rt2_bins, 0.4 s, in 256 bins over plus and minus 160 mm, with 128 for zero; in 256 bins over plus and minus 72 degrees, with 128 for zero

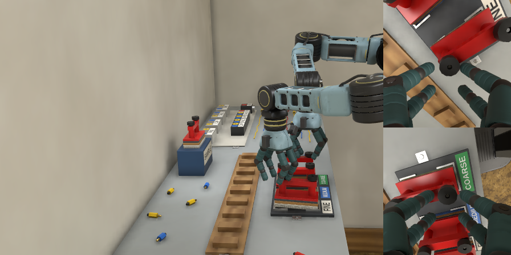R 357 37 103, 0 0 -100, -96 28 -1, 34, tips 18 -25 131, 19 25 131, -19 24 131, -19 -25 131. L 444 254 105, 0 0 -100, -80 61 0, 33, tips 19 25 131, 19 -25 131, -19 -25 131, -19 24 131. Base. Camera 387 1659 596, 19 -95 -24, -98 -18 -6

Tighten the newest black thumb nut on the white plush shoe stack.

0 128 128 148 128 128 128 177 128 128 128 128 128 128 128 128 128 128 128 128 117 130 128 128 128 204 179 128 128 128 128 128 128 128 128 128 128 128 128 128 128 128
